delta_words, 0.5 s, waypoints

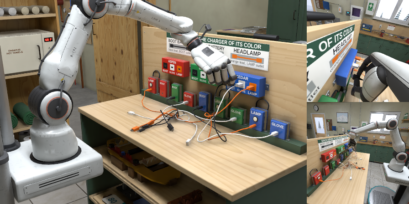R 281 375 1404, 34 92 20, 51 -1 -86, 3, tips 26 49 154, 26 82 156, 9 64 89, -14 62 79, -31 59 72. Base. Camera 570, -1 30 95, 100 2 0

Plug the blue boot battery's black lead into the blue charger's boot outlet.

R right 8 away 7 cw 1 close 3t501510496i502490495m500500500r500500500l501500500
